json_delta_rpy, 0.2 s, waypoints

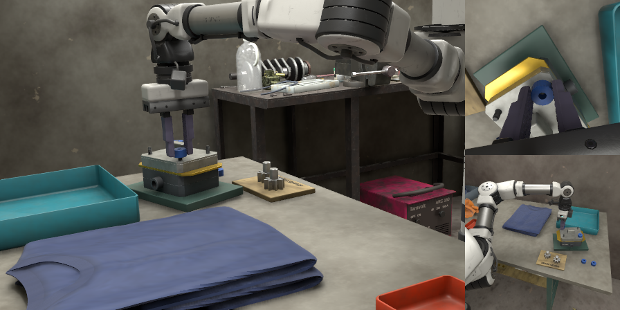R 736 -20 105, 0 0 -100, 94 34 0, 24. Base. Camera 696 1056 328, -5 -97 -22, -100 6 -6

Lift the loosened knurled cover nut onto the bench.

{"arm": {"position": {"x": -0.1, "y": 0.0, "z": -0.3}, "rotation": {"roll": 0.0, "pitch": -0.2, "yaw": 0.2}, "grip": 0.00}, "base": {"forward": -0.1, "left": 0.2, "turn_left": 0.0}}
